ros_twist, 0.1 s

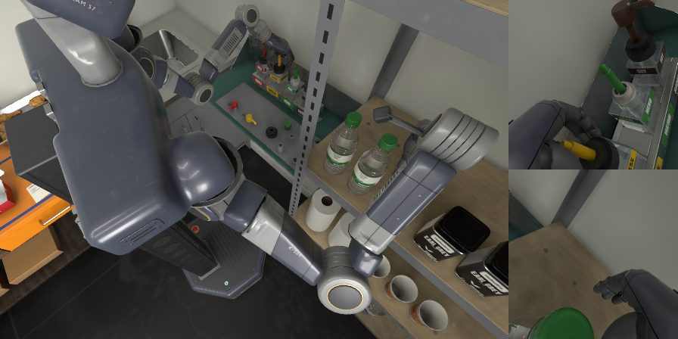R 492 -356 1231, 0 0 -100, 94 34 0, 96, tips 15 -12 123, 21 106 124, 4 106 125, -13 107 122, -28 104 102. L 595 250 1039, -1 1 -100, -84 55 1, 47, tips 14 -15 125, 24 -77 125, 6 -78 126, -10 -43 56, -22 -42 51. Base. Camera 59 -432 1744, 23 43 -87, 82 -57 -7

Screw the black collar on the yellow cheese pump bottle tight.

right_twist: {linear: {x: 0.000, y: 0.000, z: 0.000}, angular: {x: 0.00, y: 0.00, z: 0.00}}
right_gripper: {position: 0.096}
right_thumb: {thumb_x: 0.000, thumb_y: 0.000, thumb_z: 0.000}
right_index: {index_x: 0.000, index_y: 0.000, index_z: 0.000}
right_middle: {middle_x: 0.000, middle_y: 0.000, middle_z: 0.000}
right_ring: {ring_x: 0.000, ring_y: 0.000, ring_z: 0.000}
right_little: {little_x: 0.000, little_y: 0.000, little_z: 0.000}
left_twist: {linear: {x: 0.003, y: 0.000, z: -0.003}, angular: {x: 0.01, y: 0.00, z: 1.90}}
left_gripper: {position: 0.048}
left_thumb: {thumb_x: 0.000, thumb_y: 0.000, thumb_z: 0.000}
left_index: {index_x: 0.000, index_y: 0.000, index_z: 0.000}
left_middle: {middle_x: 0.000, middle_y: 0.000, middle_z: 0.000}
left_ring: {ring_x: 0.000, ring_y: 0.006, ring_z: 0.027}
left_little: {little_x: 0.005, little_y: 0.006, little_z: 0.026}
cmd_vel: {linear: {x: 0.000, y: 0.000}, angular: {z: 0.00}}
